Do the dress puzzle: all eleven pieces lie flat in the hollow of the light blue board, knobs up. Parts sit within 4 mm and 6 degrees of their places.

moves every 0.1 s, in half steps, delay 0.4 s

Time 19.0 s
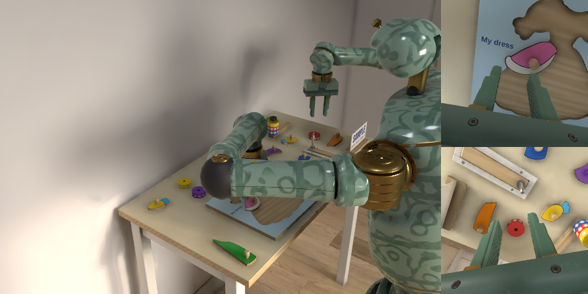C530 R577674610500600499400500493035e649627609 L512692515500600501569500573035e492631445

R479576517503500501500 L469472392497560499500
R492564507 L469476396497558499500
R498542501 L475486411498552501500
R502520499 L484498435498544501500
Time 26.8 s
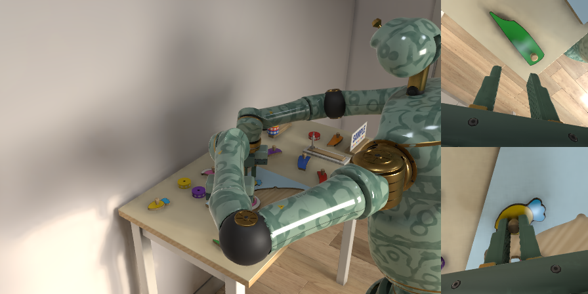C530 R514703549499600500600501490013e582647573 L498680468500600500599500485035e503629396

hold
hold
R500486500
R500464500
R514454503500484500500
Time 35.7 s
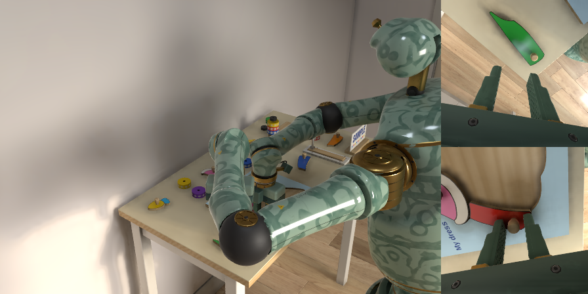C530 R521704501500600499577499436025e573649552 L498680468500600500599500485035e503629396

R520486604500434500500
R521490610502436499500
R523494611501438497500
R523496611501440497500
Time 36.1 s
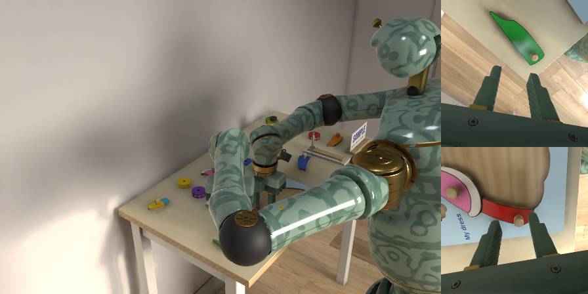C530 R521697504500600499581500442036e573644557 L498680468500600500599500485035e503629396

R521496612502440499500
R522496614502442499500
R524498613500442500500
R523500611500442500500
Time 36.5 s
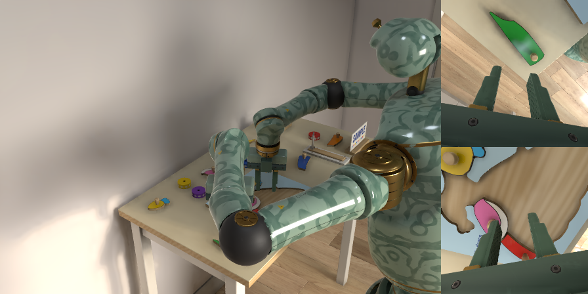C530 R526694528500600499600500490036e581638575 L498680468500600500599500485035e503629396

R523500611502442499500
R523500611502440499500
R521502612501440497500
R521504612499440498500
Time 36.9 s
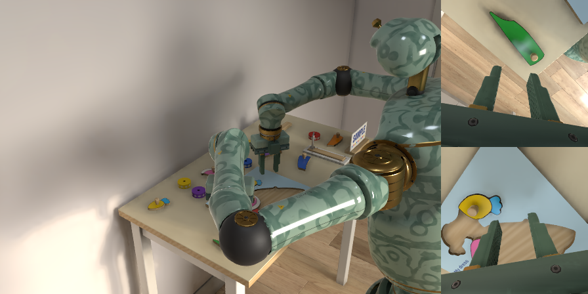C530 R530693552500600499595501532036e593634588 L498680468500600500599500485035e503629396

R523504611500438500500
R524506608500436500500
R521510601502436499500
R515514580502446499500
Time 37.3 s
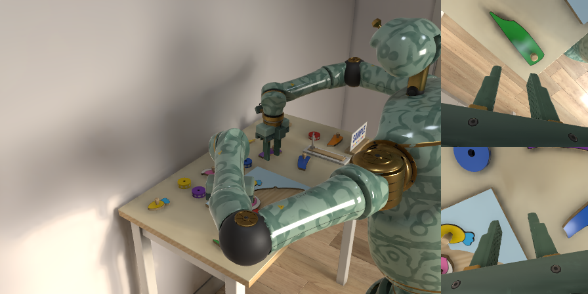C530 R534694575500600499573501569036e603630596 L498680468500600500599500485035e503629396

R510520550500460500500
R507518523500476500500
R503508507500488500500
hold
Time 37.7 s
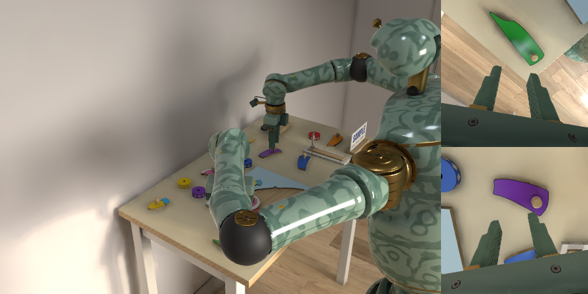C530 R539695597500600499536501593036e610628600 L498680468500600500599500485035e503629396

hold
hold
R500512496501502502500
R502524493501500502491
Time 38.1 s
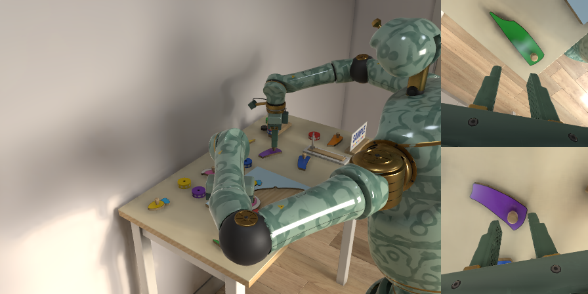C530 R540699604500600498516502599036e610629601 L498680468500600500599500485035e503629396

R502530495
R501526497
R500516500
hold
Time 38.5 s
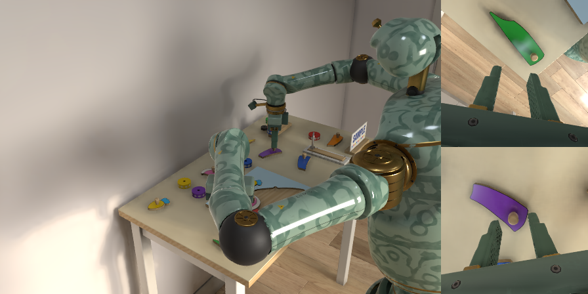C530 R540700604500600499516501599034e610630601 L498680468500600500599500485035e503629396

hold
R502498499500500500473
hold
hold
